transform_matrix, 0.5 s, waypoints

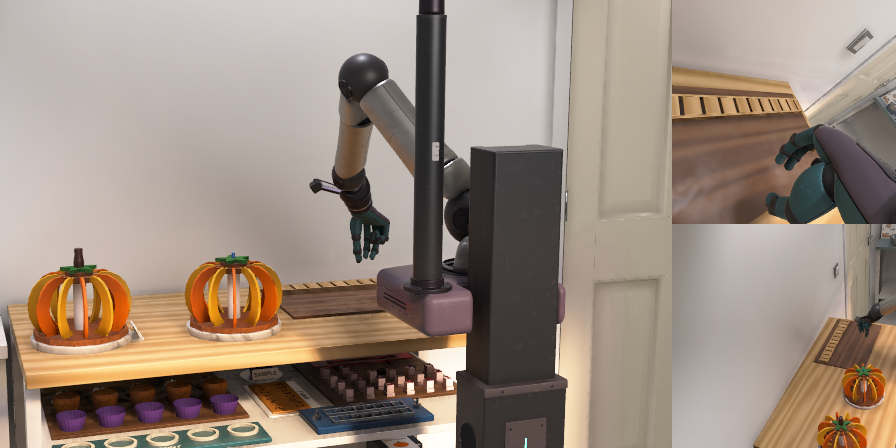R 586 20 132, 1 1 -100, 65 -76 0, 35, tips 15 20 124, 24 71 125, 6 71 125, -10 40 66, -21 39 60. Base. Camera -1805 968 637, 93 -34 -17, -34 -94 0
matrix: 0.757 0.653 0.006 0.586 0.653 -0.757 0.009 0.020 0.010 -0.002 -1.000 0.132; gripper: 0.035; thumb: 0.015 0.020 0.124; index: 0.024 0.071 0.125; middle: 0.006 0.071 0.125; ring: -0.010 0.040 0.066; little: -0.021 0.039 0.060
base: 0.000 0.000 0.000

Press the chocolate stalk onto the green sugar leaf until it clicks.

matrix: 0.931 0.366 0.004 0.637 0.366 -0.931 0.002 -0.194 0.005 0.000 -1.000 0.088; thumb: 0.015 0.022 0.124; index: 0.024 0.072 0.125; middle: 0.006 0.072 0.125; ring: -0.011 0.040 0.066; little: -0.021 0.039 0.059
